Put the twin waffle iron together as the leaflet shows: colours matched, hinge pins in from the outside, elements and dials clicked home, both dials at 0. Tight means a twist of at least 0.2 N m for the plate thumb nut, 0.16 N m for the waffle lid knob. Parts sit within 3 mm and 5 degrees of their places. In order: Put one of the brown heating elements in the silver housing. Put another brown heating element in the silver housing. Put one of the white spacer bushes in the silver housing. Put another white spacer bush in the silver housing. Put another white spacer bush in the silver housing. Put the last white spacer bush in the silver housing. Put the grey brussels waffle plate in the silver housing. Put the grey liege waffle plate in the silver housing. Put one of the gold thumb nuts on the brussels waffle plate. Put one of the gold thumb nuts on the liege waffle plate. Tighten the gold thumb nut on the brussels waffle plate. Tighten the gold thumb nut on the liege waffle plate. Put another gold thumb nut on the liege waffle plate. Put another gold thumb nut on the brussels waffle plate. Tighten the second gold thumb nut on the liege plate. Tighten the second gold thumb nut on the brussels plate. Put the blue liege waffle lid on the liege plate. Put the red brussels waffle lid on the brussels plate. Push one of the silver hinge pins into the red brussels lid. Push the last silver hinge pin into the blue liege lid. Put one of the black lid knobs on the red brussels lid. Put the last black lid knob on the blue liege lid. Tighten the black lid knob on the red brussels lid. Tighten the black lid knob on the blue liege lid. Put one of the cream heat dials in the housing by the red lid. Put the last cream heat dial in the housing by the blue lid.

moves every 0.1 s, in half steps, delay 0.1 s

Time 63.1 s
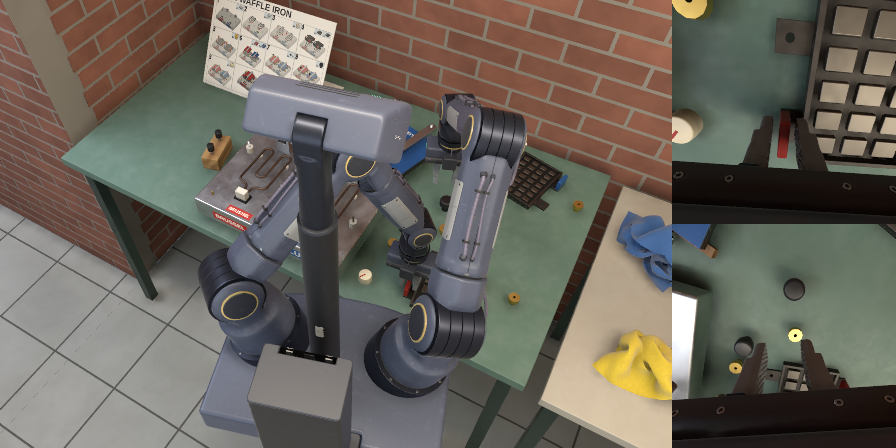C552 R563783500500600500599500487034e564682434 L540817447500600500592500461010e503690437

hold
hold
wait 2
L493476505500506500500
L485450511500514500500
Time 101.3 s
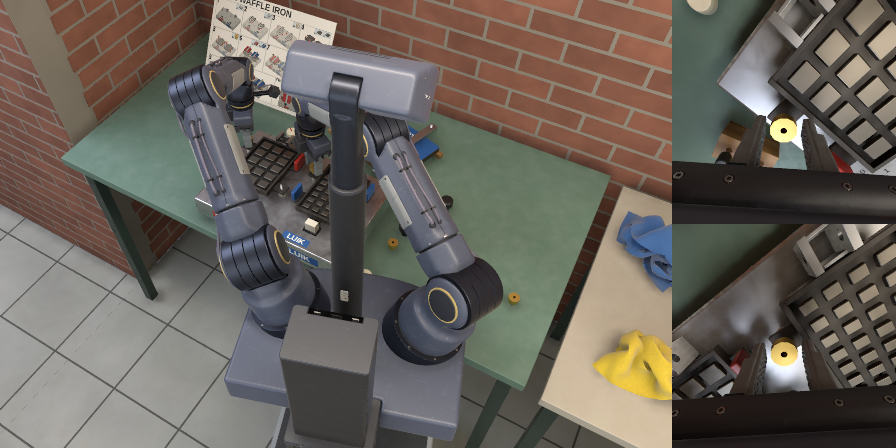C552 R481794522500600500567500426036e520704461 L435794548500600500532500405036e431695480

R502498498500388500500 L503498497500388500500
R502498498500390500500 L501498496500390500500
R503498497500390500500e527508518 L500498498500390500500
R503498497500388500500 L502498498502390500500
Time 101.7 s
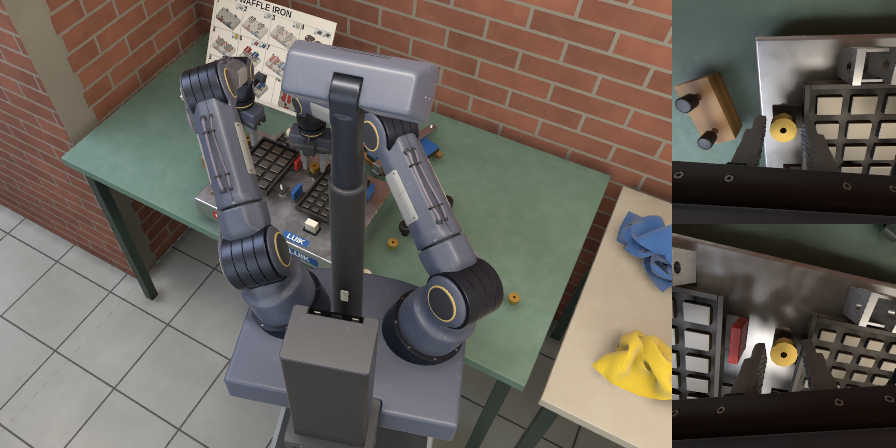C552 R481794522500600500600500498036e525705464 L435794548500600500591500459036e437694481

R502498498500388500500 L502498498502388500500
R502498498500390500500 L501498496500390498500
R501500496500392500500 L501496496500392498500
R503500497500390500500 L500496498500390500500
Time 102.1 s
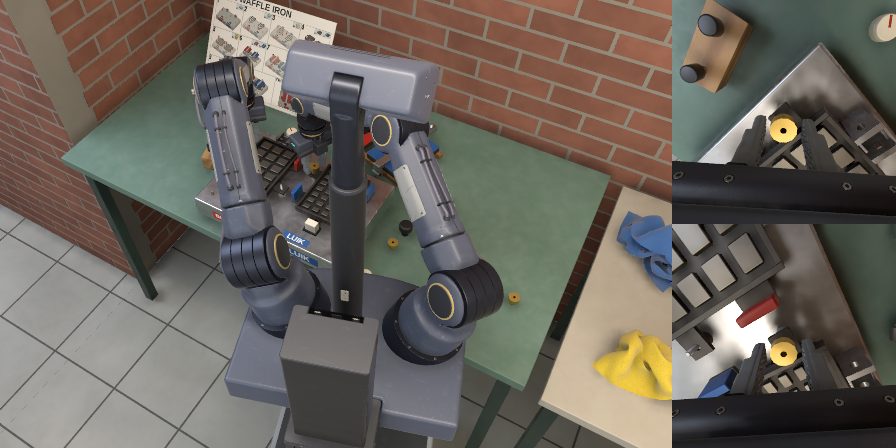C552 R481794522500600500569500572036e529706467 L435794548500600500592500540036e443693482

R502498498502390500500 L502498498500390500500
R502498498502392500500 L503498497502392500500
R500498498500390500500 L501498496502390500500
R500498498500390500500 L500498498500390500500
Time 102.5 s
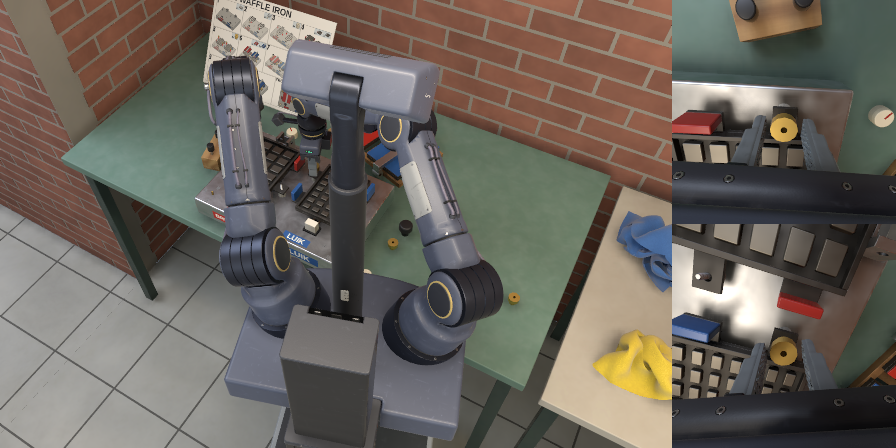C552 R482794522500600500494500600036e533708469 L435794548500600500534500594036e450693483

R500498498500388500500 L500498498500388500500
R503500497500392498500 L503498497502392500500
R502500498500388500500 L501498496502390500500
R500498498500388500500 L500498498500388498500
